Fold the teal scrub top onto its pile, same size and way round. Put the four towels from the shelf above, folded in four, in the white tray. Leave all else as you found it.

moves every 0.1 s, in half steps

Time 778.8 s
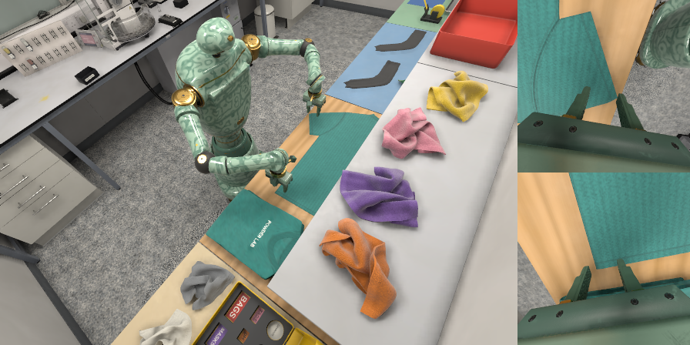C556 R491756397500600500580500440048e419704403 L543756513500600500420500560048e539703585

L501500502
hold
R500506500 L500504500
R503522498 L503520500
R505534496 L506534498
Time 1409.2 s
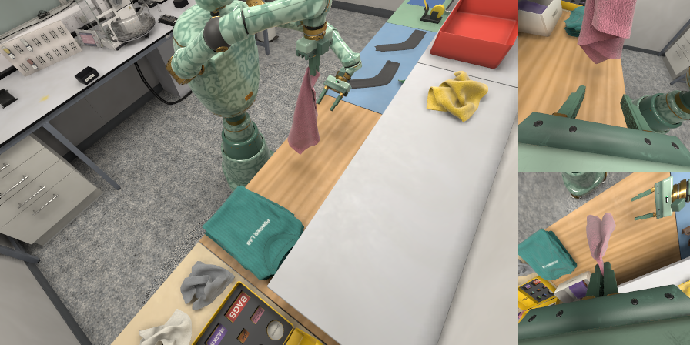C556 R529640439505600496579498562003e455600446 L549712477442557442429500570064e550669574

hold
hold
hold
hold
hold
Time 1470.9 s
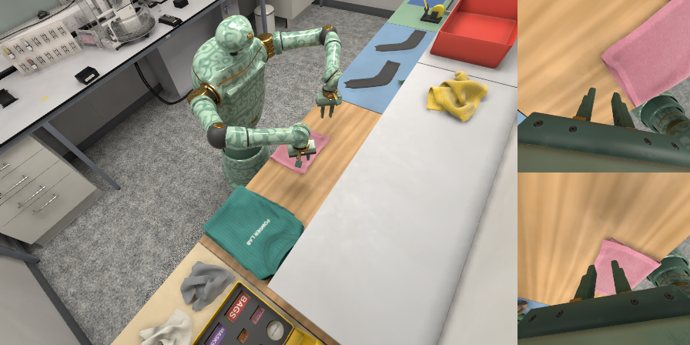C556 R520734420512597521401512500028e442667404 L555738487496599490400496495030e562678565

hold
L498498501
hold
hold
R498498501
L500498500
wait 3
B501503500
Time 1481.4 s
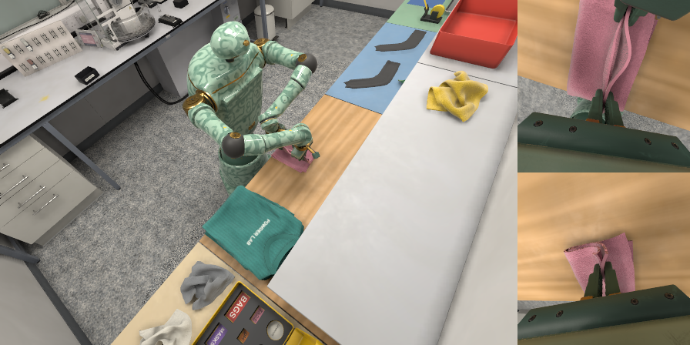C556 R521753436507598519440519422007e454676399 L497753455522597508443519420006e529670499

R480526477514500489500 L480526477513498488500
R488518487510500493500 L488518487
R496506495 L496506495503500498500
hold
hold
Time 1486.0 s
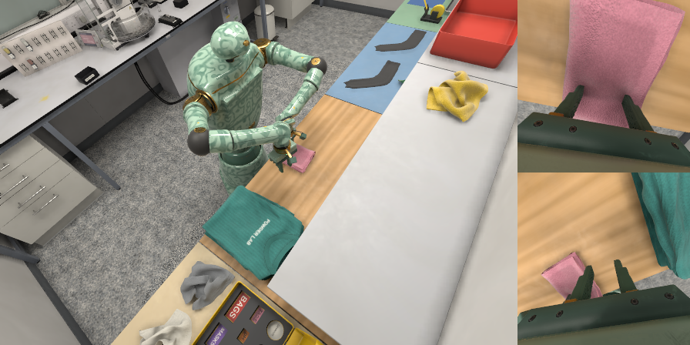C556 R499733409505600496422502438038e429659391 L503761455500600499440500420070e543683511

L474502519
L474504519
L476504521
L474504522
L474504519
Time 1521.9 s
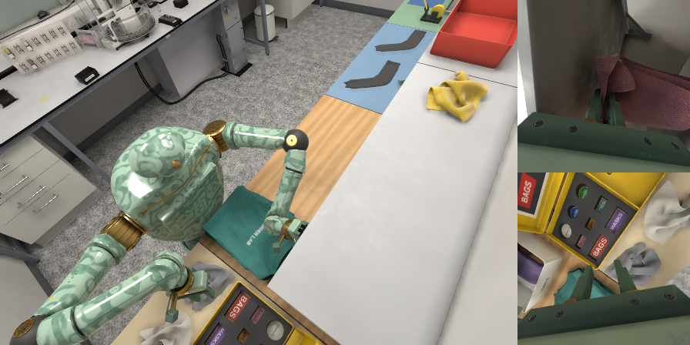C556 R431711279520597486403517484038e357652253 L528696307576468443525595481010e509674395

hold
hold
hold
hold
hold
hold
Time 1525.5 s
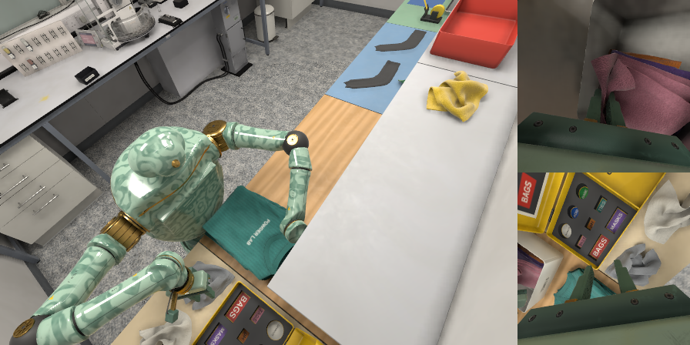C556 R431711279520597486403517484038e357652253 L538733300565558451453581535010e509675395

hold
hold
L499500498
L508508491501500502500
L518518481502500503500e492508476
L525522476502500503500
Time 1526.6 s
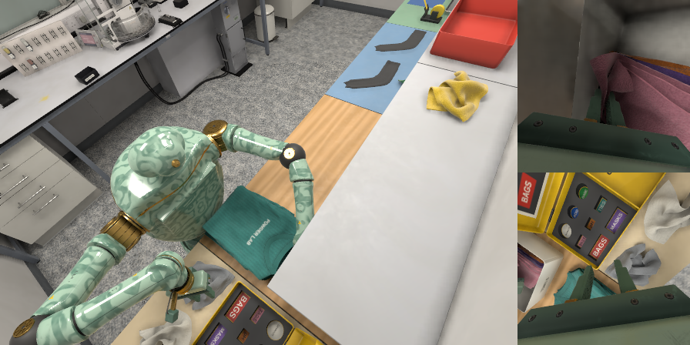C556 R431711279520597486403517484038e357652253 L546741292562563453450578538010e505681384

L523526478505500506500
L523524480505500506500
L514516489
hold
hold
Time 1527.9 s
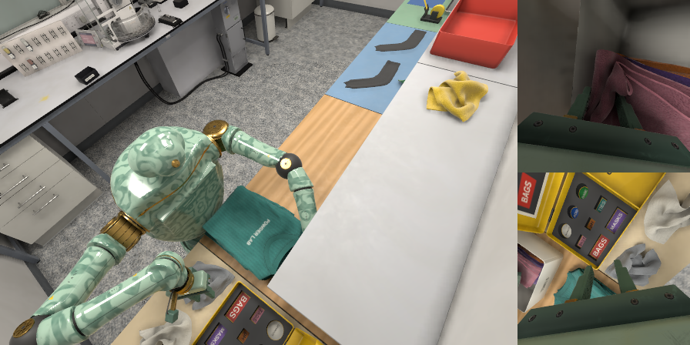C556 R431711279520597486403517484038e357652253 L552744287560566455448576540050e502685379

L508486494493504500500
L506492495
hold
hold
hold
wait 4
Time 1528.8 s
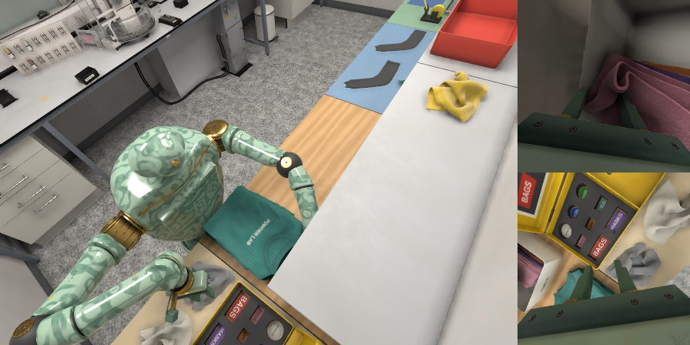C556 R431711279520597486403517484038e357652253 L553742286559564452448577538056e502685379

L497498502
L483494508500500497500
L467488512500498497500e508476514
L458484514500496497500e507472512
L460484513500496497500e504476509
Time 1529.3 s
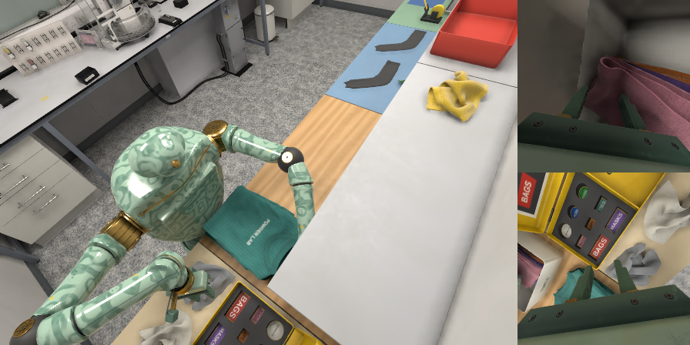C556 R431711279520597486403517484038e357652253 L546740289562563453449578538056e503681382

L474490509
hold
hold
hold
hold
hold
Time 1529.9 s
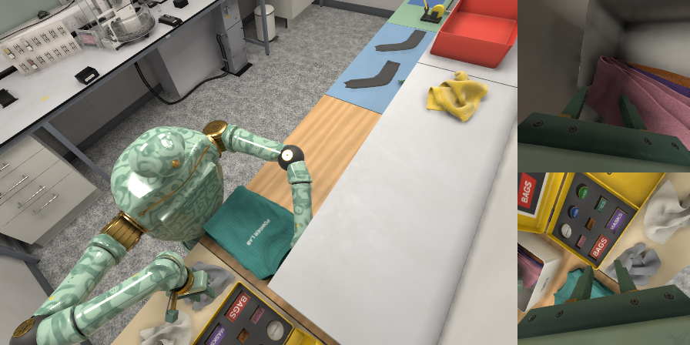C556 R431711279520597486403517484038e357652253 L544739289562563453449578537056e504680383

L497500500500500500460
L482500496501500502460
L465502493502500503464
L463502490502500503500
L473504488504500502500
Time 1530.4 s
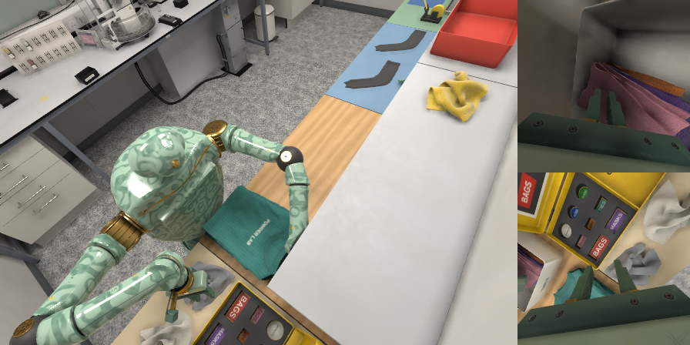C556 R431711279520597486403517484038e357652253 L539740288561565454448576539012e503679381

L498506481
L520508477500500500500
L531510474499500498500
L534508475498500497500
L532506473
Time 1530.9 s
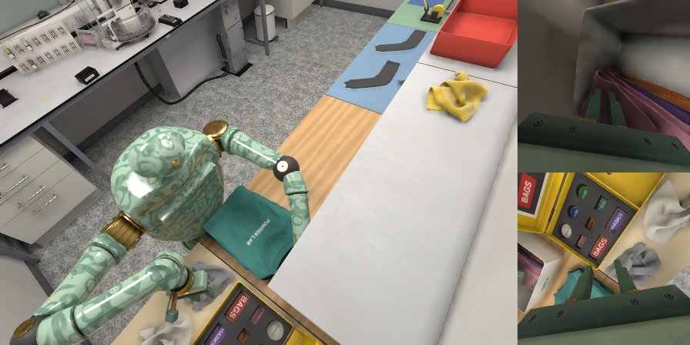C556 R431711279520597486403517484038e357652253 L544742281561564455448576539012e499684375

L532506473496500495500
L534508475495500494500
L532508476495502494500
L521502484496502495500
L506498495498500497500
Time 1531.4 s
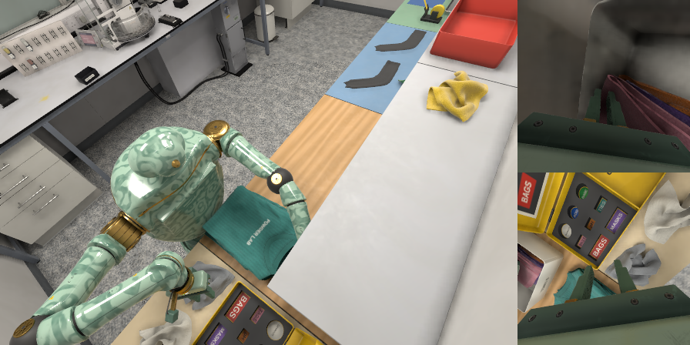C556 R431711279520597486403517484038e357652253 L551744276564561452452580537012e493692368

L500498500
hold
hold
L503492520
L505486541e539466543
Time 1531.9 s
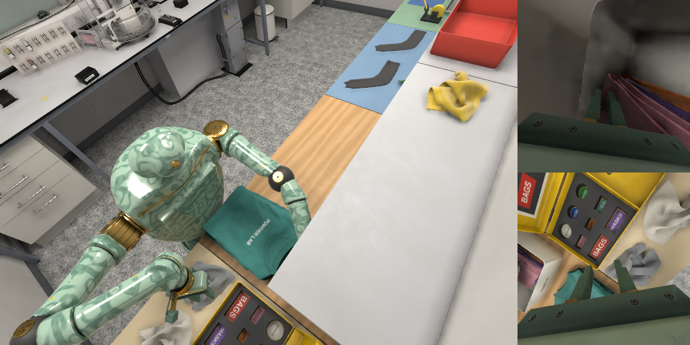C556 R431712279520597486403517484038e357652253 L552743278564560452452580536012e494691369

L508486554e543462555
L506492555502500503500e537470553
L505500554505500506500e531478549
L504506552506500508500e526484545
L502516546507500510500e519490536
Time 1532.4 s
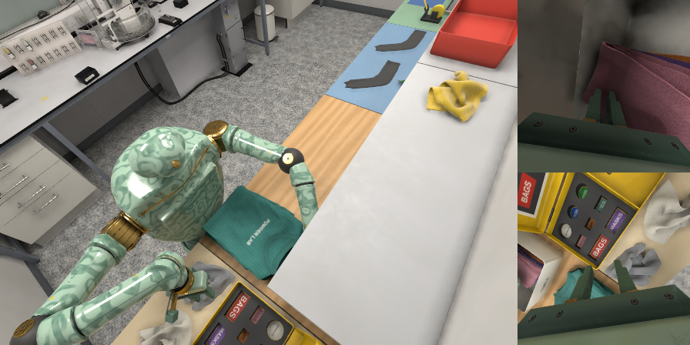C556 R431712279520597486403517484038e357652252 L553743291562564454449577538012e504683382

L501520534508500511500
L497528522511500514500
L492528513511500514500
L486518511508500511500
L481508512506500508500
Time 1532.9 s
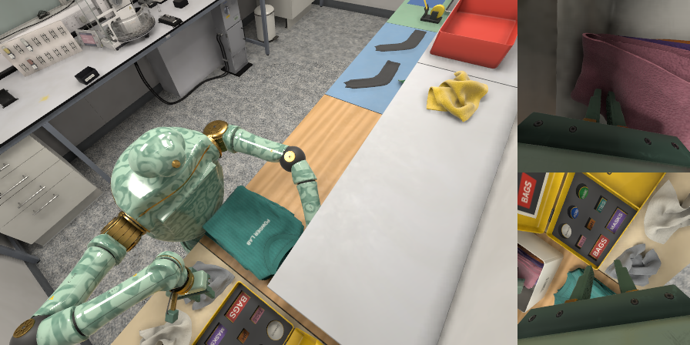C556 R431711279520597486403517484038e357652253 L552749297554574459441567544011e505684385

L478502514504500505500
L477500512502500503500
L480494510500500500500
L485484506498500497500
L487472502494500492500
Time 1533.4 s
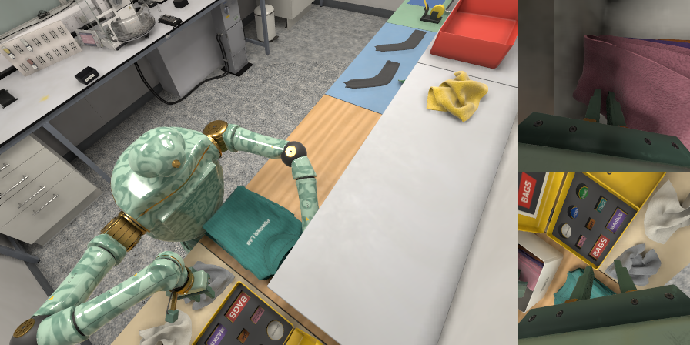C556 R431711279520597486403517484038e357652253 L547747299554574459441568544011e507681388

L489466498492500489500
L494476499494500492500
hold
L500496500
hold
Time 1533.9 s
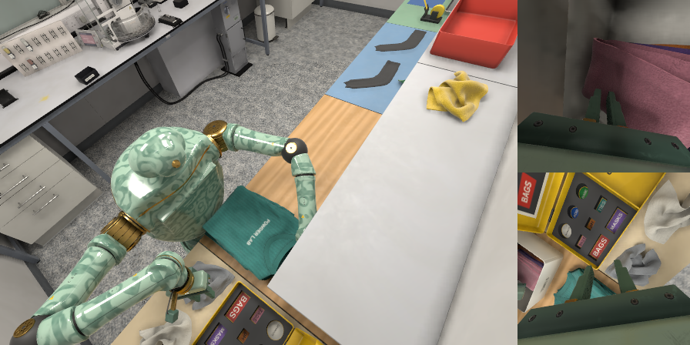C556 R431711279520597486403517484038e357652253 L546743299557570457444572542012e507679390

hold
hold
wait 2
L486474508492500489536
L472446513483500478500e508472531
L463434520480500477500e509468536
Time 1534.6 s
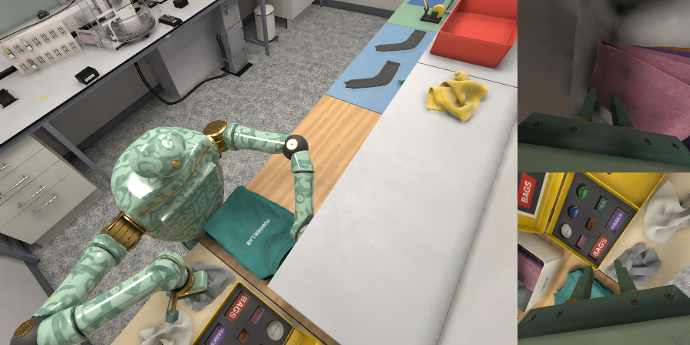C556 R431711279520597486403517484038e357652253 L543738300562563453450578538041e508676393

L458440524484500482500
L456448528489500486500
L454450532493500490500
L450454537498500497500
L450460540502500503500e498460527
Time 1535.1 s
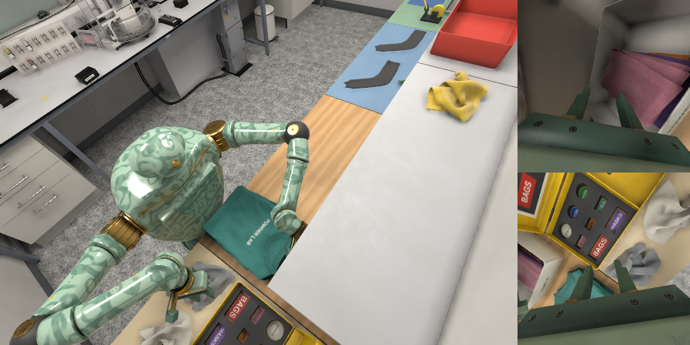C556 R431711279520597486403517484038e357652253 L531724308568551448459586530048e510669402

L451464541506500505500
L449466543508498507500
L451466549508498511500
L454466552511500514500
L457466552512500516500
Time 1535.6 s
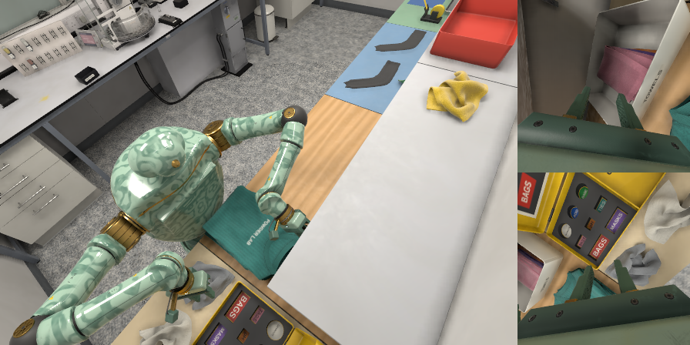C556 R431711279520597486403517484038e357652253 L518715320564559451453581535048e509659410

L457466552514500515500
L457466552514500515500
L459466555513498518500
L461468559516498521500
L464468562517500522500
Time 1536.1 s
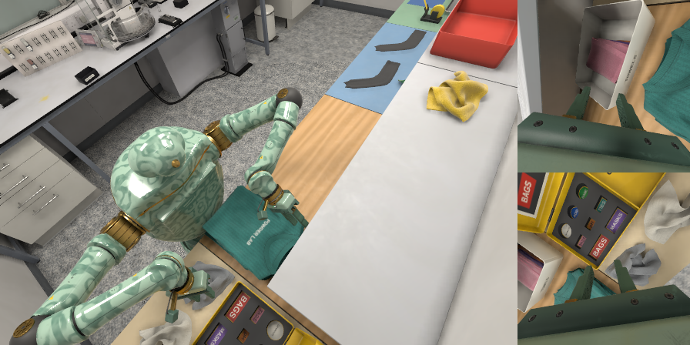C556 R431711279520597486403517484038e357652253 L507706334555573459442569543048e505649422

L464468562517500522500
L465466563518500521500
L465466563518500521500
L466468558516500521500
L477480537511500514500
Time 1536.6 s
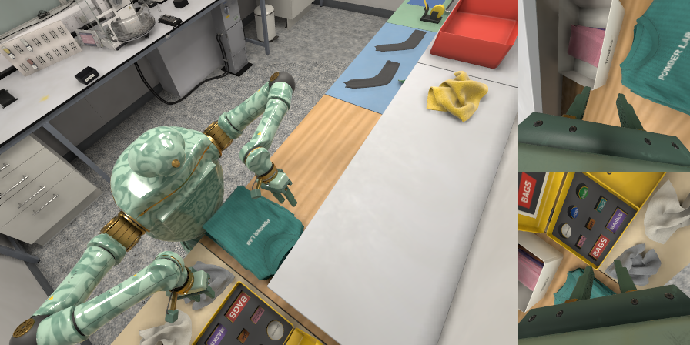C556 R431711279520597486403517484038e357652253 L498697351540586470431550552048e500643435

hold
hold
hold
L498498501
R498492501 L497492502
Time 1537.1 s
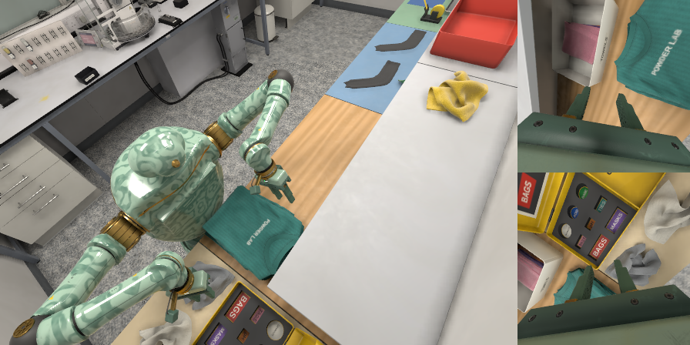C556 R431711279520597486403517484038e357652253 L497697352538588472430547553048e500643436

R498480501e501502494 L497480502e497484502
R498466501e500498493 L498466501e497474502
R497456502499500498500e499486496 L497454502e495466504
R497450502e498476501 L497448502e494464502
R498446501e498470504 L498446501e492462503
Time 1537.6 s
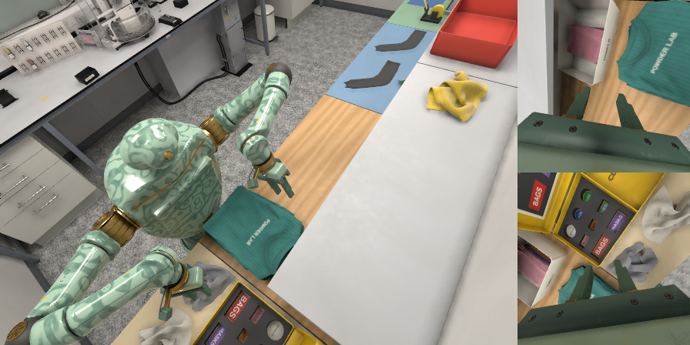C556 R431702280520597485403518484038e357649252 L497687353538588472430547553048e498636437

R500452500e500470503 L500454500e494464502
R500454500e500470503 L500454500e494462502
R500456500e498466504 L500454500499500498500e494462502
R500456503e498466504 L498456501e494462502
R500456503e498466504 L498458501e494462502
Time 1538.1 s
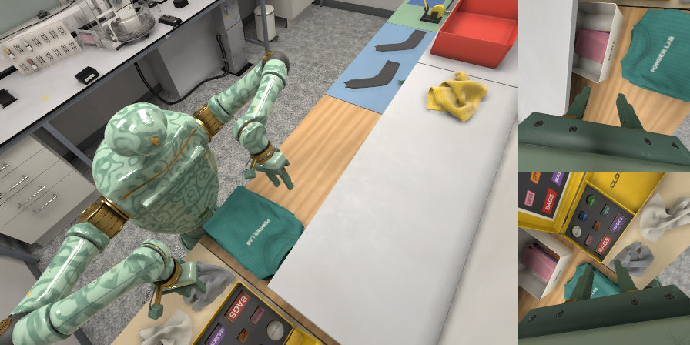C556 R431689280520597485403518484038e356641253 L497674353538588471430548553048e496626438

R500458500e498466504 L500458500e496462501
R500456500e498466504 L500456500e496462501
R500456500e498466504 L500456500e496462501
R500458500e500466503 L500458500e496464501
R500458500e500468503 L500458500e496464501
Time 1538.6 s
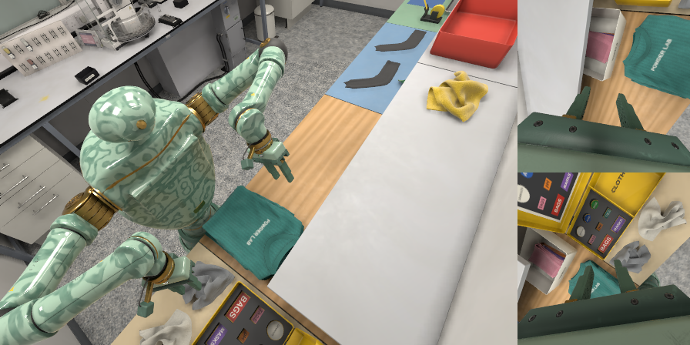C556 R431678279520597485403518484038e356631254 L497663352538588471430548553048e495615438

R500460500e500470503 L500460500e497464500
R500460500e501470502 L500462500501500502500e499466498
R500466500e501472502 L500466500e502468499
R501478502501500502500e503484500 L501478502e502480499
Re503500498 Le502494499
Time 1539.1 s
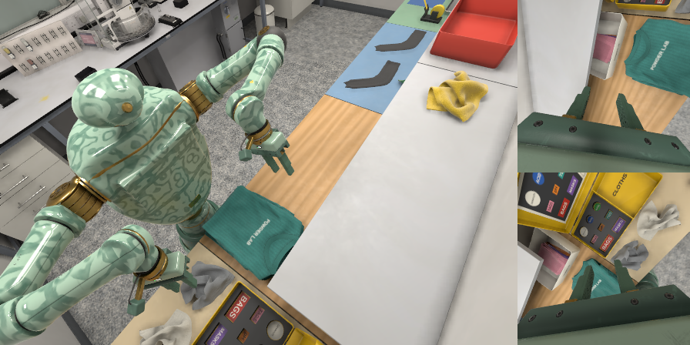C556 R431669279520597485403517484038e357624255 L497654352538588472430547553048e495607438

R500498500 L500498500
hold
hold
L498498501
hold
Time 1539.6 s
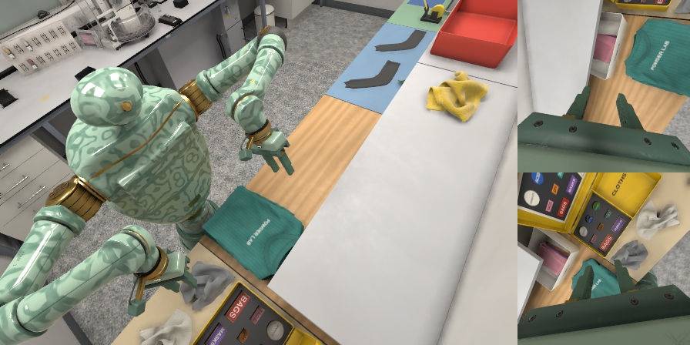C556 R431669279519597486403517485038e357625254 L497654352537588472430547553048e495607438

B500502500
B500505500
B500509500
B500513500
B500518500
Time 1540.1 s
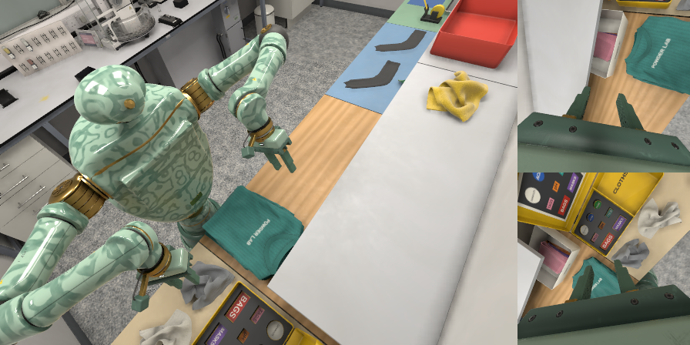C556 R433669282519597486403517485038e359625257 L499654355537588472430547553048e497607440

B500522500
B500526500
B500529500
B500533500
B500536500
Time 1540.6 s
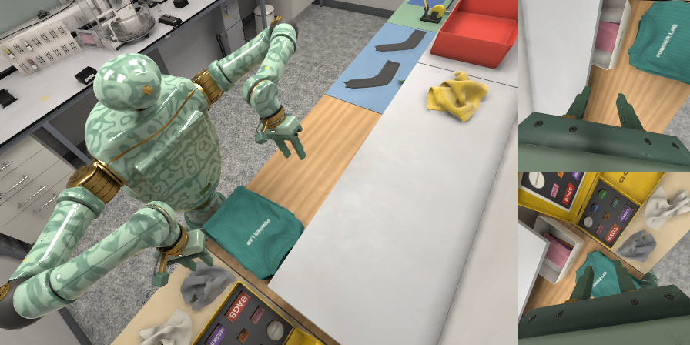C556 R441669293519597486403517485038e367625269 L508654366538588472430547553048e506607452

B500540500
B500543500
B500546501
B500549501
B500551500
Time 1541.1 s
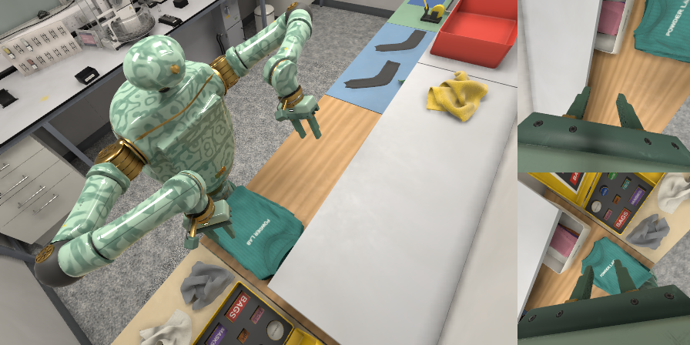C556 R455669312519597486403517484038e381625287 L522654385538588472429547553048e519607471

B500553500
B500556500
B500558500
B500559500
B500560500
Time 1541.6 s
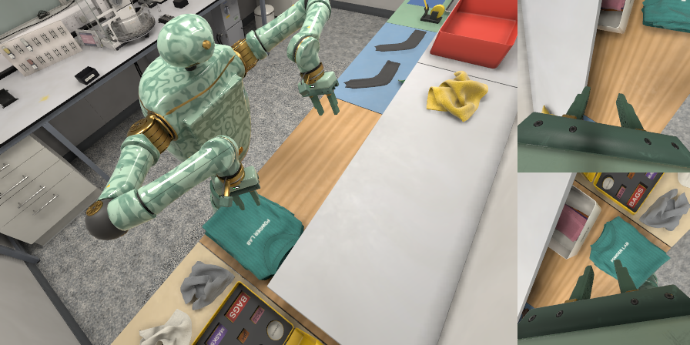C556 R473669336519597486403517484038e399625311 L539654409537588472429547553048e537607495

B501562500
B501563500
B500563501
B500563501
B500563500
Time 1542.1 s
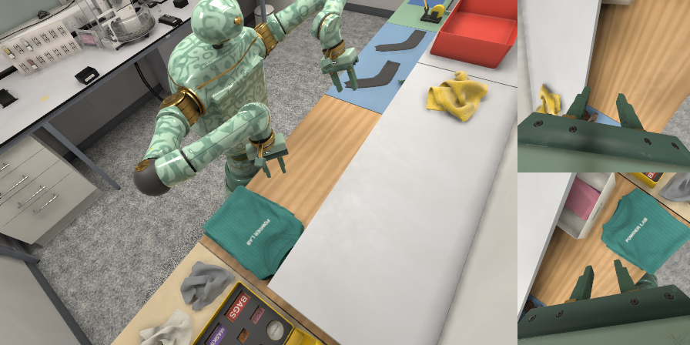C556 R493669363519597486403517484038e419625338 L559654436537588472429547553048e557607521

B500563500
B500563500
B500562500
B500561500
B500559501
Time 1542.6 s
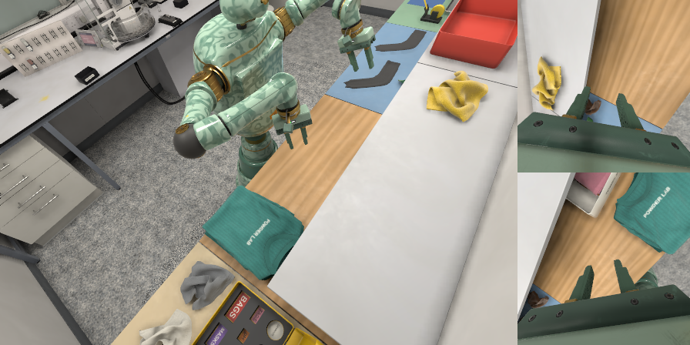C556 R513669390519597486403517484038e439625364 L579654463537588472429547553048e577607548

B500557500
B500555500
B500554500
B500552501
B500549500
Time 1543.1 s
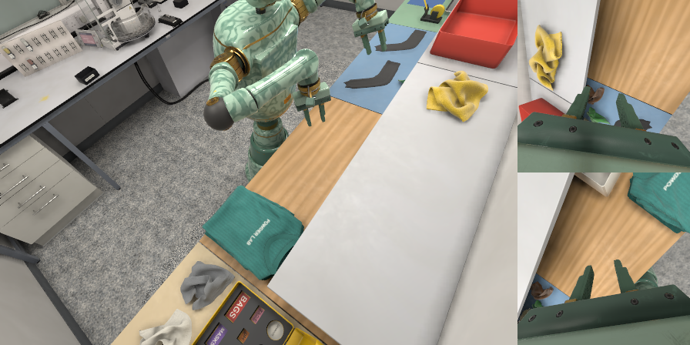C556 R530669413519597486403517484038e456625388 L596654486538588472429547553048e594607572

B500546500
B500543500
B500539500
B500536500
B500533500
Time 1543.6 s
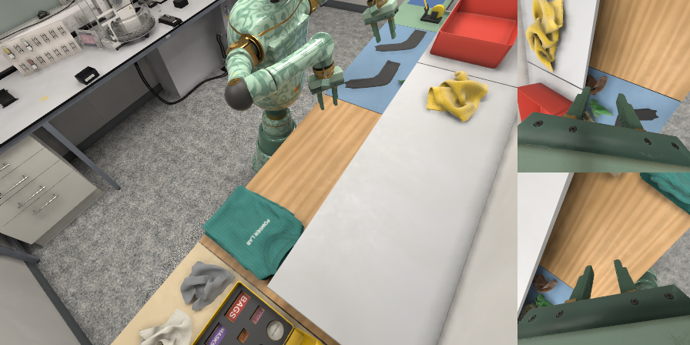C556 R544669431519597486403517484038e469625406 L610654504538588472429547553048e607607589

R499500498 B500529500
B500525500
B500522500
B500518500
B500513500
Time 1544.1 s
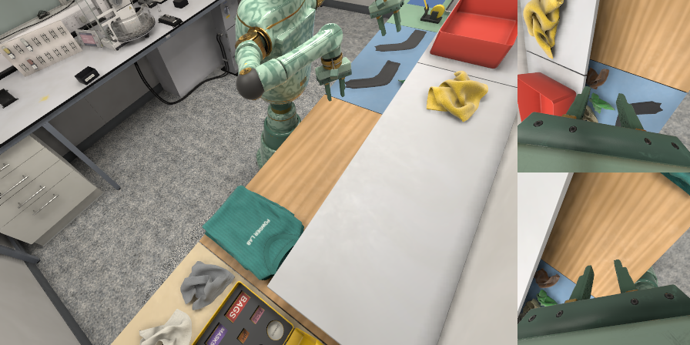C556 R551669441519597486403517484038e477625416 L617654515537588472429547553048e615607600

B500509501
B500505500
hold
hold
hold
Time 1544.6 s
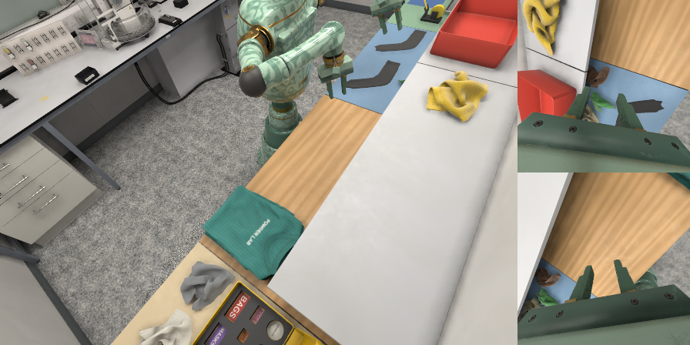C556 R553669443519597486403517484038e479625418 L619654517538588472429547553048e616607602

hold
hold
R534484499492490496503 L519494478505512494496
R569470496485478494500 L538488457509526488500
R588466494482472493500 L549486446511532484500
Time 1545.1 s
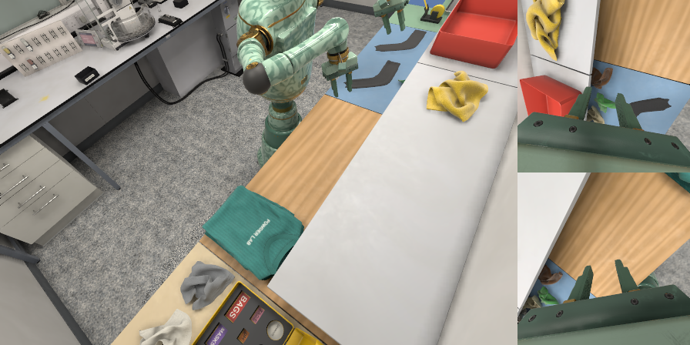C556 R557667443522596483404518479041e484623419 L621653514539588472434548558044e617608598

R591466495481472492500 L549486446511532484500
R588464497481474492500 L545486447511532484500
R585464497483474490500 L545486447510532483500
R588474491483478490500 L549490446510530483500
R592484486484482492500 L553494441511528484500
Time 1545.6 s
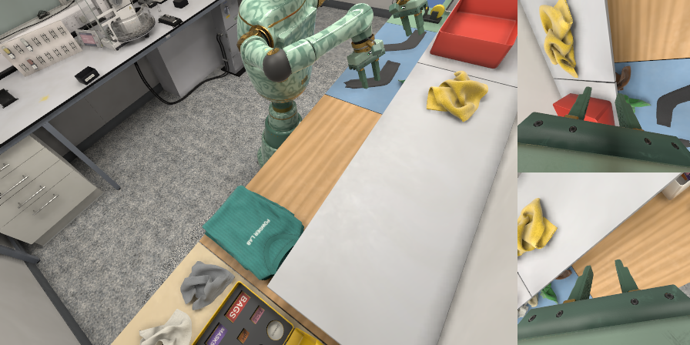C556 R580658441533591475413518453041e500617424 L634650499542585469461548578044e619612586

R595494484486486491500 L555498439511528484500
R596498481486488491500 L556500438509528486500
R596500481487488492500 L556502438509528486500
R596500481487488492500 L556500438510526483500
R597500480487488492500 L556500438510526483500
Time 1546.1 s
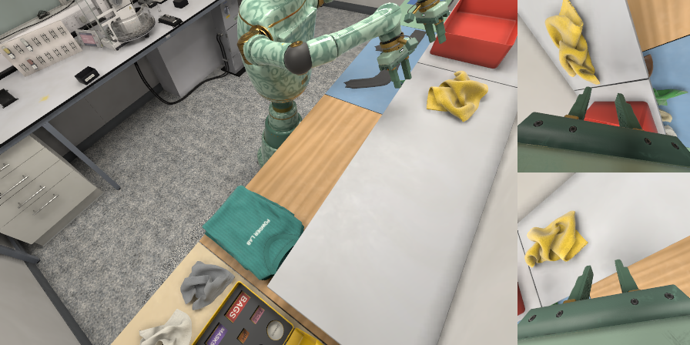C556 R606657437541585468421516441041e517619432 L648650483544583467488542590044e618619570

R591498482487490492500 L551500442509526486500
R557500490492494493500 L533500463506516491500
R520500497496498495500 L512500486501506494500
hold
L497496502
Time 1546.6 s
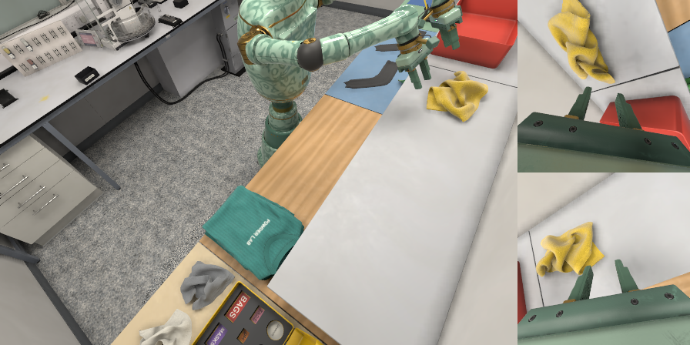C556 R621657433547581465425515435041e525621438 L657650473546581465504538593044e616622561

hold
R500500500
hold
R499498498
L500498500
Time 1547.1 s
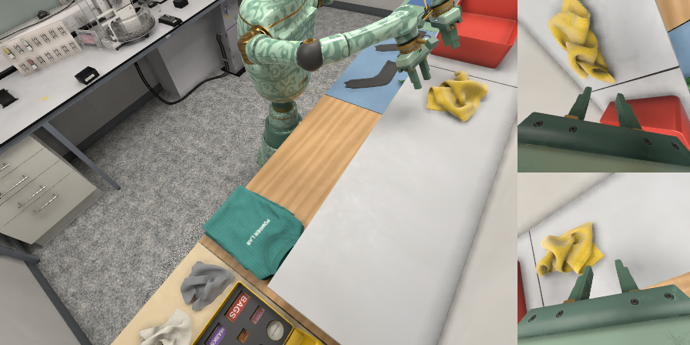C556 R621657433547581465425515435041e525621438 L657650473547581464504538592044e616622562

L500498500
hold
hold
R510514500500488503491
R522528496499476506500
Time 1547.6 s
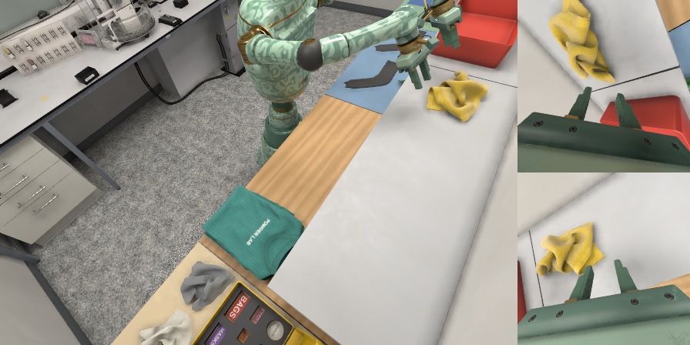C556 R622658433547581466427515433032e525622438 L657650473547581464504538592044e616622562

R528536494499470506500
R528536494501470504500
R528536494501470504500
R525534494498470504500
R526536495498470504500
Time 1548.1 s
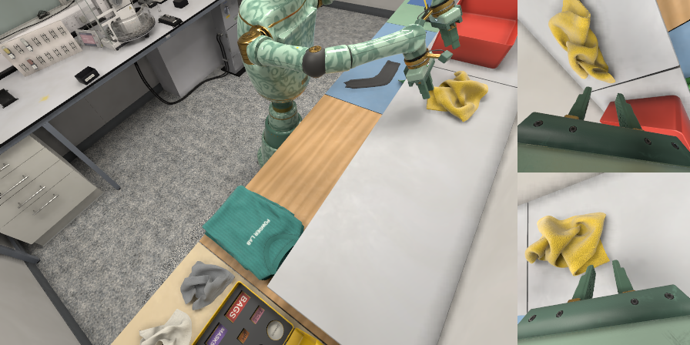C556 R629667431550584478445511417032e530629440 L657650473547581464504538592044e616622562

R528534494499470506500
R528534494499470506500
R525532494499472506500
R515520496500482503500
hold
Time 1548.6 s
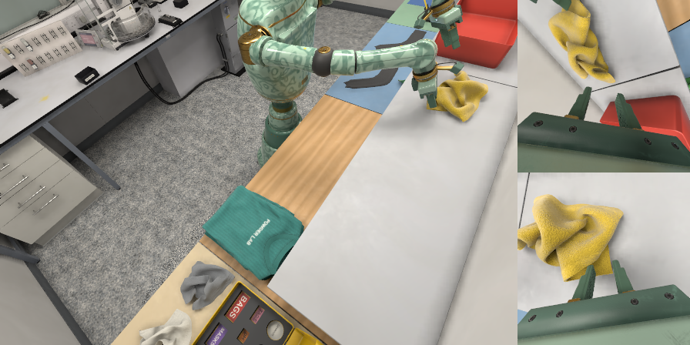C556 R636676429549587491468508406032e538635448 L657650473547581464504538592044e616622562

hold
hold
hold
hold
hold
R498496501
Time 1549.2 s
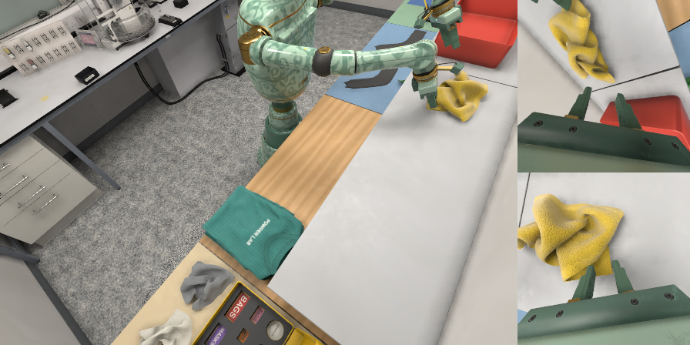C556 R636676429550586491469508405032e538635448 L657650473547581464504538592044e616622562

hold
R498498501
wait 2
R504508499
R510518500
R514524499
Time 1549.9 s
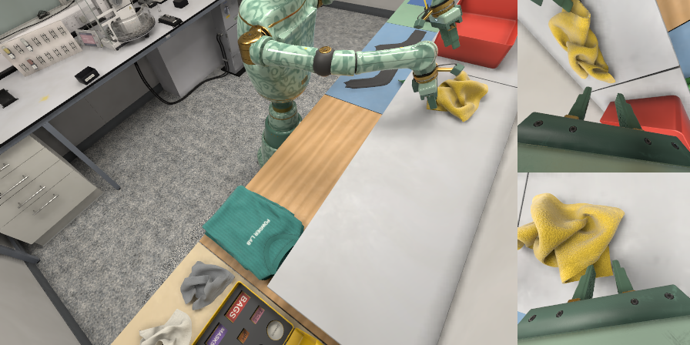C556 R637678429550586491469508405032e539636450 L657650473547581464504538592044e616622562

R513522498
R507514500
hold
hold
hold
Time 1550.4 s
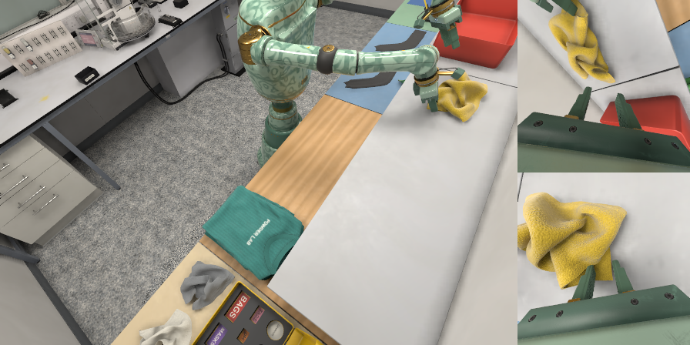C556 R638681429550586491469508405032e542638455 L657650473547581464504538592044e616622562

R497502502500500500490
R494502502500500500490
R494502502500500500490
R496502501500500500490
R496502501500500500490
